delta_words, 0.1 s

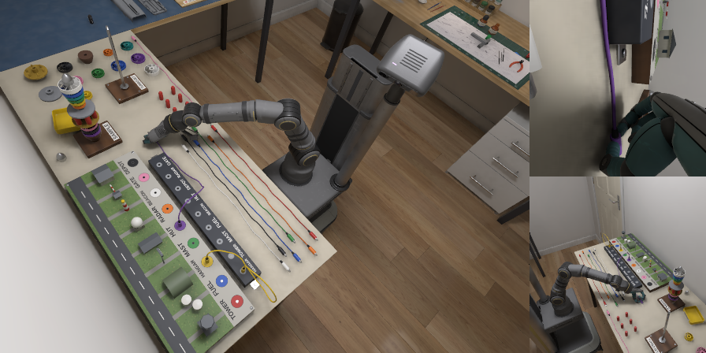R -287 986 766, -47 74 48, -72 -1 -69, 2, tips 14 28 90, 15 49 91, 5 37 56. Base. Camera 987, 11 84 53, 99 -13 0

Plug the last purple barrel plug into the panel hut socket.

R up 7 near 1 cw 1 close 2t501506498i501494498m500500498 B500500500
